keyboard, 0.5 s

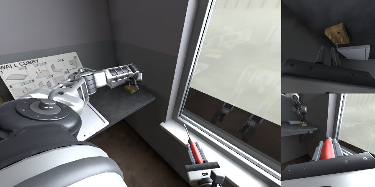R 222 460 257, -1 -3 100, 95 -30 0, 27. L -49 418 732, -1 74 67, -100 0 -2, 17. Base. Head 49 36. Camera 1299, 0 58 81, 100 0 0

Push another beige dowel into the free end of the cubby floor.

R> x10 L> f32 w1
